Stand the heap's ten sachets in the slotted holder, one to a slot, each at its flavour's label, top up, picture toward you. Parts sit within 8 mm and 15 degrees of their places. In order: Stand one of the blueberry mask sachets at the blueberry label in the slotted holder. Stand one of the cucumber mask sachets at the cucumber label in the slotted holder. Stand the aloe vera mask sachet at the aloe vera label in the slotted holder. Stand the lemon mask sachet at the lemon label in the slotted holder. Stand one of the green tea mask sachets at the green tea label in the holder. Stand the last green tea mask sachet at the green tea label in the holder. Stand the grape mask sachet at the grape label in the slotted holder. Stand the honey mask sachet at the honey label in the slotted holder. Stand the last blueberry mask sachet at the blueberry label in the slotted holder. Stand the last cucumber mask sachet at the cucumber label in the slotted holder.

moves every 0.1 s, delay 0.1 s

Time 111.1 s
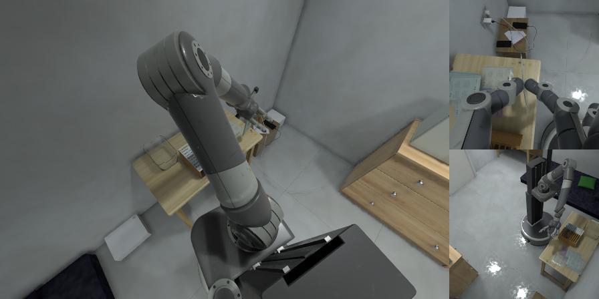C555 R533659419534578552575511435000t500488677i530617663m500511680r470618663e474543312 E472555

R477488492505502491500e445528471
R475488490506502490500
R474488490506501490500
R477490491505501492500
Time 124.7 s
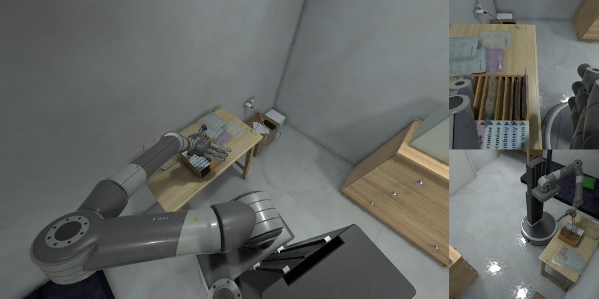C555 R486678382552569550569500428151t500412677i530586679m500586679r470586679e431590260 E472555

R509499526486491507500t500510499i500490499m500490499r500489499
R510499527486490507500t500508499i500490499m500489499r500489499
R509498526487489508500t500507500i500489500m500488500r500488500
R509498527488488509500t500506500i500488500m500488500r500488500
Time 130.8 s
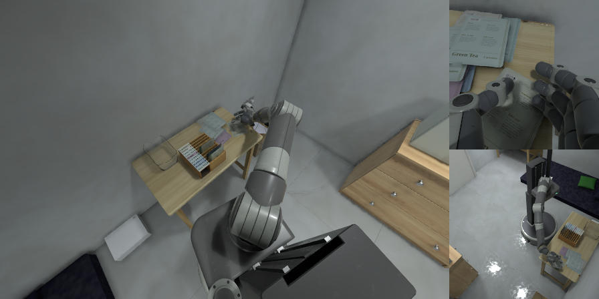C555 R524723469439563549563500578030t500472676i530525678m500525678r470526678e560612364 E472555

R526500472499500499500r500501500
R525500471
R524500471r500499499
R523500470
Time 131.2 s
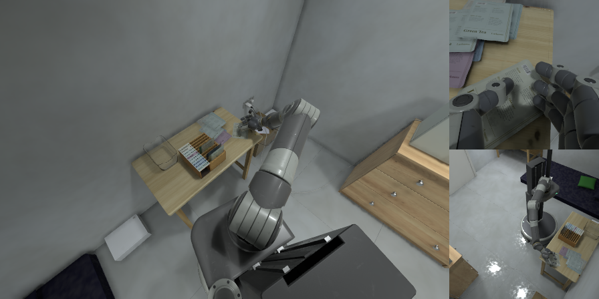C555 R535723457440564549563500578030t500472676i530525678m500525678r470526678e571606357 E472555

R521500469499499500500
R520500468
R515500466
R510500464499499499500
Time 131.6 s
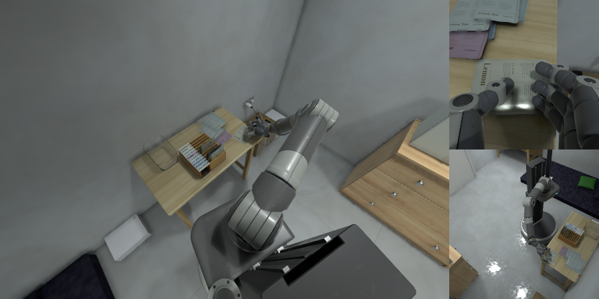C555 R544724443440564548563500578030t500472676i530525678m500525678r470526678e581600350 E472555

R503500463
R496500464
R493500468
R493500472
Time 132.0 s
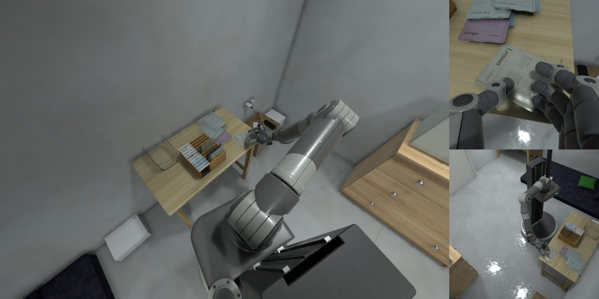C555 R543724427441565548563499578030t500472676i530525678m500525678r470526678e588595342 E472555

R493500479499500500500
R495499485
R495494493
R495490500
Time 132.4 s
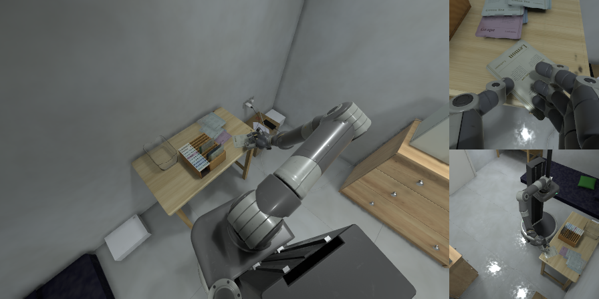C555 R541722420441565548563500578030t500472676i530525678m500525678r470526678e591592337 E472555

R486490509
R477493515
R472495519
R473495518
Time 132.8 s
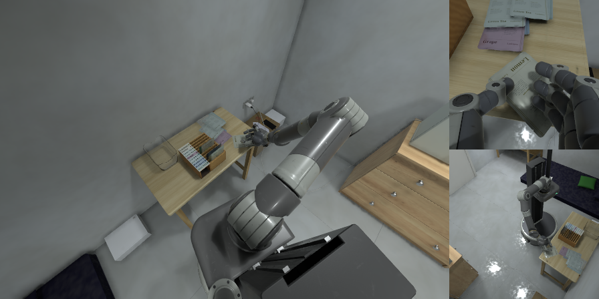C555 R532719426441565547562500578030t500472676i530525678m500525678r470526678e587591341 E472555

R483497511
hold
hold
hold
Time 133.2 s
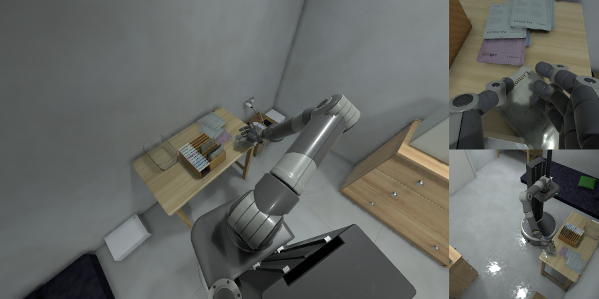C555 R528718429441565547563500578030t500472676i530525678m500525678r470526678e584591343 E472555

hold
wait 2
R501499500
hold
hold
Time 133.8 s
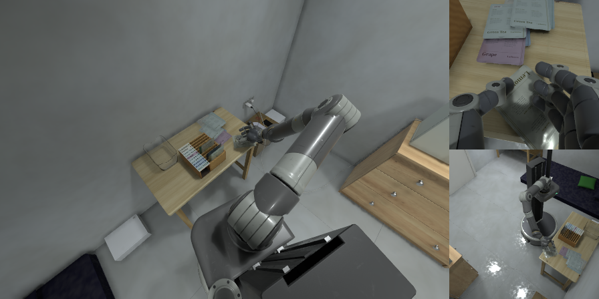C555 R528718429441565547563500578030t500472676i530525678m500525678r470526678e585591343 E472555

hold
R502503500
R505507500500499500500
R506508499
R505508499501499501500
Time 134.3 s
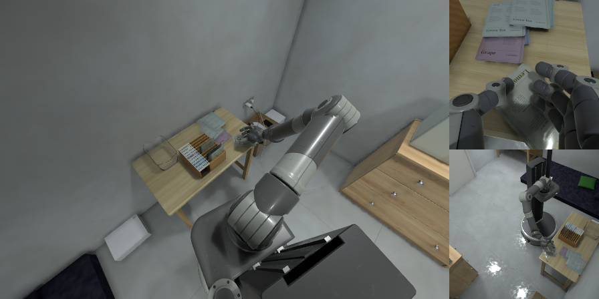C555 R530720429440565547562500579030t500472676i530525678m500525678r470526678e585592344 E472555

R504507499
R501507500500500500500
R500505500
R500503499
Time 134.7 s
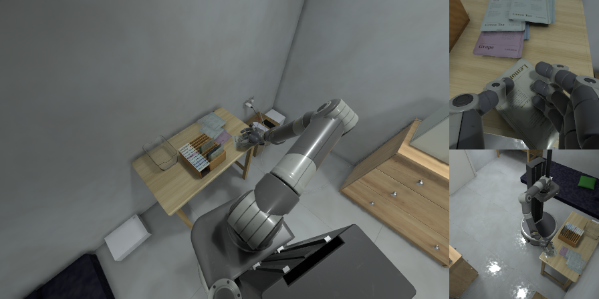C555 R531723429440564547561500579030t500472676i530525678m500525678r470526678e586596344 E472555

R504501496
R508500492
R512500487500501500500
R515500484
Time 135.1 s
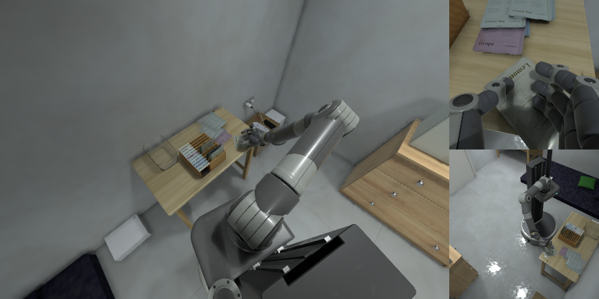C555 R533724426440565547562500579030t500472676i530525678m500525678r470525678e589595341 E472555

R514500485r500500501
R511499488499500499500
R506493494
R502488498
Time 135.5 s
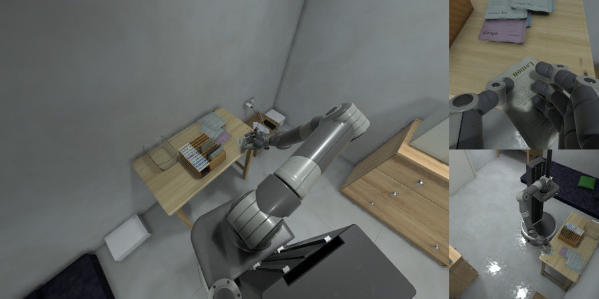C555 R539723420441565547562500578030t500472676i530525678m500525678r470526679e591592338 E472555

R500491500
Rr500500499
hold
hold
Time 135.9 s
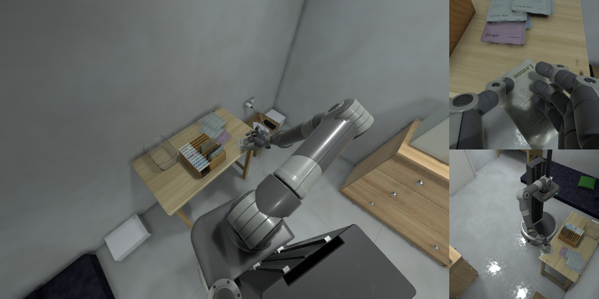C555 R539720420441566547562500578030t500472676i530525678m500525678r470525678e590590337 E472555

Ri500501500m500501500r500501500
Rt500492503i500514503m500510503r500515504
Rt500470507i500547504m500530506r500542505
Rt500449504i500579491m500547504r500575493
Rt500449500i500582477m500546500r500581478
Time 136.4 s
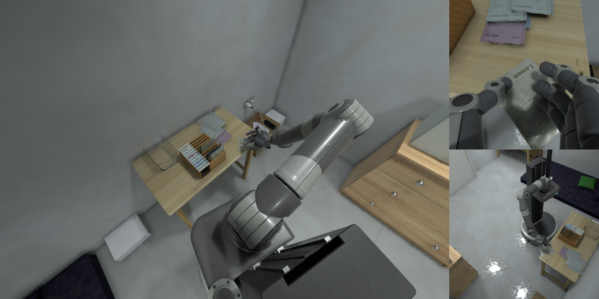C555 R539720420441566547562500578061t500458681i530552683m500543683r470550683e590590337 E472555

Rt500460495i500556476m500533497r500560475
Ri500524486m500523494r500526485
Rt500488496i500511492r500512491
Rt500493497i500505496
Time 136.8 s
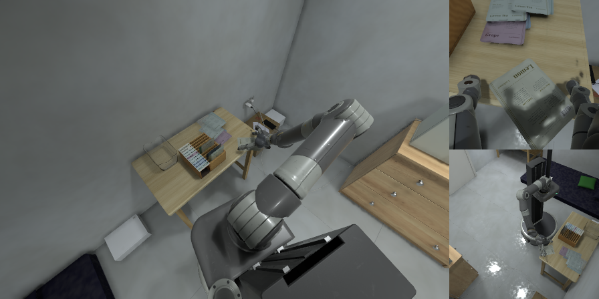C555 R539720420441566547562500578149t500413678i530620661m500585680r470619661e590590337 E472555

R502500498500500501500t500499498m500499499r500505496
R516501489499502504500t500509499m500489500
R532502480497504508500t500510499m500488500
R539502475496505510500t500510499m500489499
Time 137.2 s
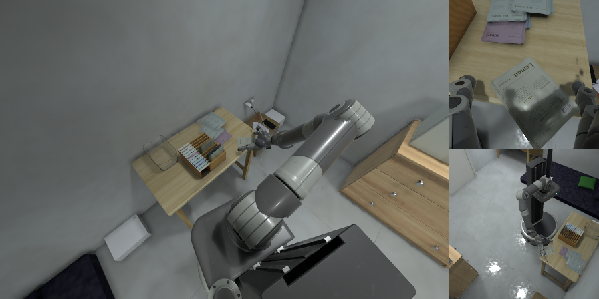C555 R544720417439564548564504577144t500415677i530624657m500582679r470625657e594591334 E472555

R538502475496505510500t500508499m500490499
R536502477496506510500t500507500m500489500
R533502480496506511500t500506500m500488500
R525504487495506512500t500507500m500487500
